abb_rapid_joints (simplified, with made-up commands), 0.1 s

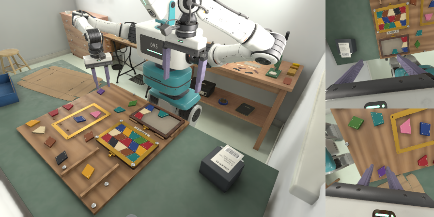R joints 111 48 -99 122 -75 88 7, 364 -175 73, 0 0 -100, 91 -41 0, 47. L joints 142 62 -102 109 126 -114 53, 329 300 261, 0 0 -100, 0 -100 0, 128. Torso joints 346. Base. Camera 835 633 602, -61 -50 -61, -65 76 2
T_ROB_R: MoveAbsJ [111.0,47.5,-99.3,122.3,-74.7,88.0,7.2], v10, fine, tool0;
T_ROB_R: g_MoveTo 47.2;
T_ROB_L: MoveAbsJ [142.3,61.5,-101.7,109.0,126.1,-113.9,52.8], v10, fine, tool0;
T_ROB_L: g_MoveTo 128.0;
Set_torso [346.0];
Set_base [0.0,0.0,0.0];

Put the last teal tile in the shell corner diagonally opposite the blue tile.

T_ROB_R: MoveAbsJ [111.1,47.2,-99.2,122.2,-74.6,88.2,7.5], v150, fine, tool0;
T_ROB_L: MoveAbsJ [142.4,62.0,-101.6,109.3,126.1,-114.0,52.8], v150, fine, tool0;
Set_base [-1.1,0.0,4.3];
